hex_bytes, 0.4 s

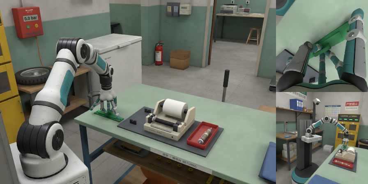R -186 681 1302, 0 100 0, 55 0 83, 9, tips 0 -12 145, 103 -33 138, 6 11 146, -6 11 145, -102 -33 138. Camera 711, -1 39 92, 100 2 0

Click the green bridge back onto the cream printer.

77C8B970860B8547C7CF88008008007EF80180A8187FA80380080080084081982C
